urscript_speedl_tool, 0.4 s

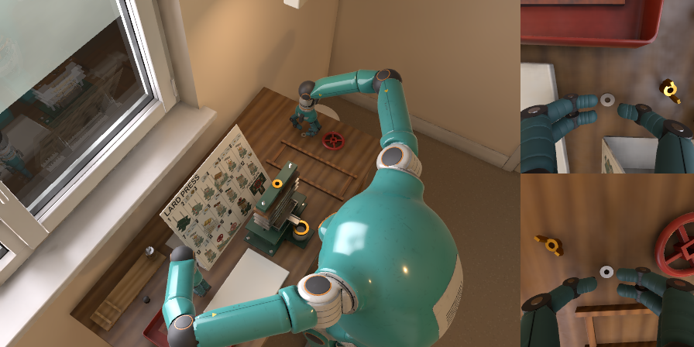R 162 1482 1172, 1 100 -1, 85 -2 -53, 24, tips 0 -21 130, 12 19 130, -12 20 130. L -241 1490 524, 0 100 -1, -83 1 55, 24, tips 0 21 130, 12 -20 130, -12 -20 130. Base. Camera 1511, -1 84 55, 100 1 0

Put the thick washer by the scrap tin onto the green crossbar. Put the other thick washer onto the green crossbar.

speedl(in_tool([0.001, 0.001, 0.007, 0.00, 0.00, 0.00]), a=5) # right
rq_move(207) # right
set_thumb([0.000, 0.000, 0.000]) # right
set_index([0.000, 0.000, 0.000]) # right
set_middle([0.000, 0.000, 0.000]) # right
speedl(in_tool([0.000, 0.000, 0.000, 0.00, 0.00, 0.00]), a=5) # left
rq_move(205) # left
set_thumb([0.000, 0.000, 0.000]) # left
set_index([0.000, 0.000, 0.000]) # left
set_middle([0.000, 0.000, 0.000]) # left
set_base([0.000, 0.000, 0.000])
